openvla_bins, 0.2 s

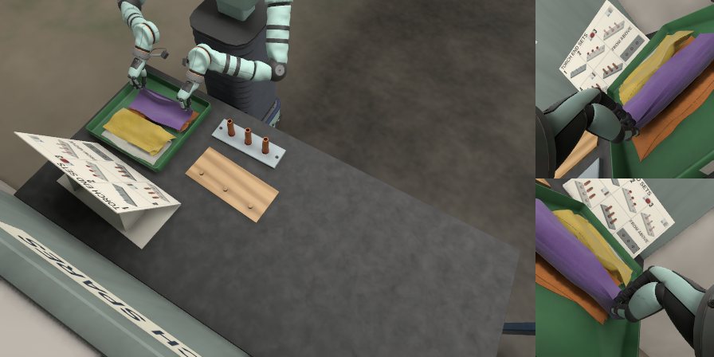R -505 -360 1234, -12 57 81, -49 68 -55, 0, tips 13 24 105, 18 36 103, 3 37 104. L -315 -270 1197, -12 57 81, 49 -68 55, 0, tips 13 -23 105, 17 -35 103, 4 -35 104. Base. Camera 1028, 2 -42 -91

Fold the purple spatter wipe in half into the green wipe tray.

130 127 135 125 127 129 0 128 128 128 128 128 128 128 128 128 130 127 135 125 126 129 0 128 128 128 128 128 128 128 128 128 128 128 128
